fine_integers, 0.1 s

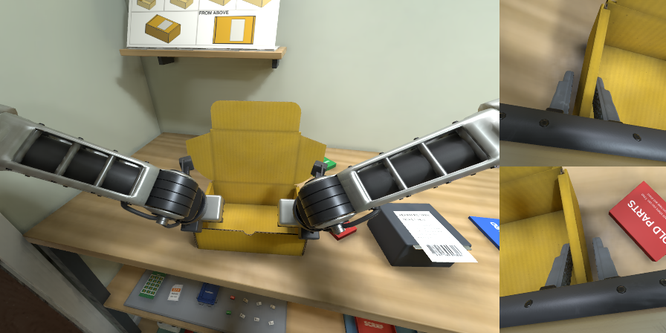R 447 -115 826, 55 -4 -83, -7 -100 0, 28. L 464 106 826, 56 -3 -83, -6 -100 0, 26. Base. Head 0 34. Camera 128 0 1196, 83 0 -56, 0 -100 0
44675,-11501,82555,29832,-1020,9018,2824,46422,10570,82567,29849,-940,9166,2620,0,0,0,-6,5939

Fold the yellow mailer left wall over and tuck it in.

43951,-11570,85429,30015,-1117,8431,2884,45862,10932,85062,30070,-901,8565,3457,-4,-5,-1,1,5942
